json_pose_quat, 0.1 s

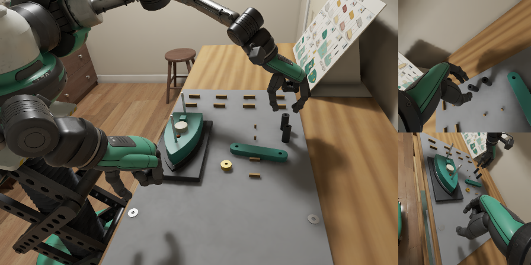R 426 -202 93, -1 0 -100, 67 74 0, 25, tips 15 19 125, 15 75 126, 6 43 74, -10 40 66, -21 39 59. L 699 99 79, 0 0 -100, -100 -8 0, 32, tips 15 -23 124, 23 -70 125, 6 -71 125, -10 -40 66, -22 -39 60. Base. Camera 615 -492 442, -19 78 -60, 98 18 -9
{"right": {"position": [0.426, -0.202, 0.093], "rotation": [0.004, -0.360, -0.933, 0.000], "gripper": 0.025, "thumb": [0.015, 0.019, 0.125], "index": [0.015, 0.075, 0.126], "middle": [0.006, 0.043, 0.074], "ring": [-0.010, 0.040, 0.066], "little": [-0.021, 0.039, 0.059]}, "left": {"position": [0.699, 0.099, 0.079], "rotation": [0.001, 0.736, -0.677, -0.001], "gripper": 0.032, "thumb": [0.015, -0.023, 0.124], "index": [0.023, -0.070, 0.125], "middle": [0.006, -0.071, 0.125], "ring": [-0.010, -0.040, 0.066], "little": [-0.022, -0.039, 0.060]}, "base": [0.000, 0.000, 0.000]}

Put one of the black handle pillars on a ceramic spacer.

{"right": {"index": [0.015, 0.074, 0.125], "middle": [0.006, 0.044, 0.074], "ring": [-0.010, 0.041, 0.065]}, "left": {"position": [0.700, 0.098, 0.074], "index": [0.023, -0.071, 0.126], "little": [-0.021, -0.039, 0.060]}}
